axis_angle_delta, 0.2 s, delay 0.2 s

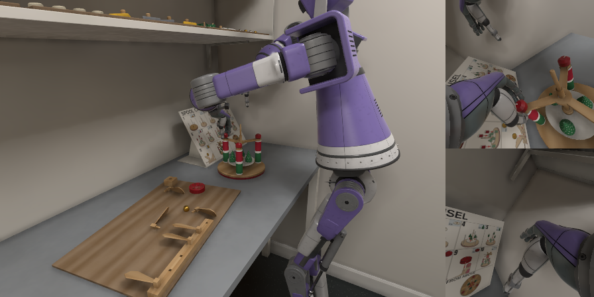R 490 -285 291, 27 -32 -91, 58 -70 42, 96, tips 15 -12 123, 21 106 124, 4 106 125, -13 107 122. L 471 -43 157, 0 -1 -100, -13 99 -1, 28, tips 14 -25 124, 24 -68 125, 6 -69 125, -10 -43 56. Base. Camera -171 945 501, 52 -79 -33, -84 -54 -4

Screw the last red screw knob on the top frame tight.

right position: 0.0 0.0 0.0; thumb: 0.0 0.0 0.0; index: 0.0 0.0 0.0; ring: 0.0 0.0 0.0
left position: -0.1 -0.1 0.0; rotation: -0.02 0.02 1.00 33.7; gripper: 3.0; thumb: 0.0 0.0 0.0; index: 0.0 0.0 0.1; middle: 0.0 0.0 0.0; ring: 0.0 0.1 0.5
base: 0.0 0.0 0.0
